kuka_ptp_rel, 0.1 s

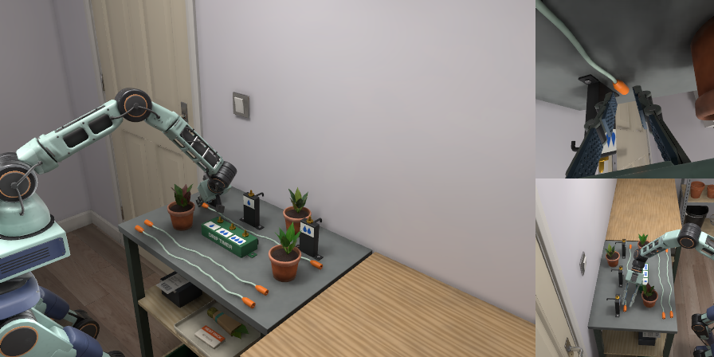R joints 11 61 -11 81 68 65 33, 634 20 44, 20 71 -67, -98 15 -14, 30. Torso joints 341. Camera -211 -1222 827, 62 66 -42, 73 -68 0

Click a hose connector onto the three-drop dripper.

PTP_REL {A1 -0.20, A2 0.55, A3 0.26, A4 -0.17, A5 0.30, A6 -0.50, A7 -0.21}
